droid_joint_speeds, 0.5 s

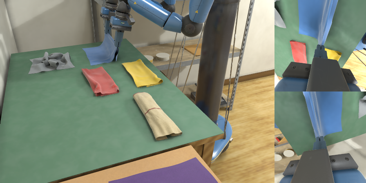R joints 6 -6 125 1 -106 -93, 425 -246 893, 23 -1 -97, 97 -3 23, 3. L joints -39 9 109 -8 -107 -56, 434 -31 893, 23 0 -97, -97 3 -23, 2. Torso joints 687. Base. Camera 763 1102 1312, -30 -81 -50, -93 36 -2

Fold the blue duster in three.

[0.01, -0.15, 0.03, -0.01, 0.10, -0.01, 0.94, -0.07, -0.12, 0.04, 0.00, 0.06, 0.08, 1.00, 0.000, 0.000, 0.000, 0.000]
